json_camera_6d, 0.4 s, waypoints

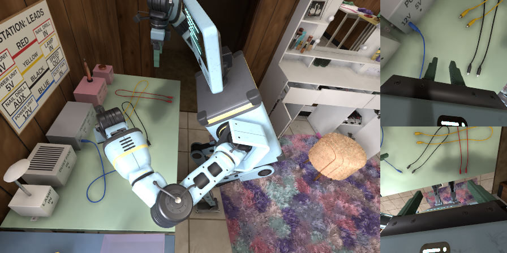R -134 -294 815, -14 68 72, 0 -72 69, 110. L -311 54 779, -33 34 88, 87 -25 42, 30. Base. Camera 729, 14 -68 -72
{"right": {"position": [-0.134, -0.294, 0.815], "rotation": [-0.991, -0.091, -0.102, -0.005, -0.723, 0.691], "gripper": 0.110}, "left": {"position": [-0.311, 0.054, 0.779], "rotation": [-0.367, -0.906, 0.210, 0.870, -0.255, 0.422], "gripper": 0.030}, "base": [0.000, 0.000, 0.000]}

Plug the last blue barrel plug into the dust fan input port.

{"right": {"position": [-0.134, -0.294, 0.815], "rotation": [-0.991, -0.091, -0.102, -0.005, -0.723, 0.690], "gripper": 0.110}, "left": {"position": [-0.267, 0.074, 0.775], "rotation": [0.045, -0.943, 0.329, 0.990, 0.087, 0.115], "gripper": 0.030}, "base": [0.000, 0.000, 0.000]}
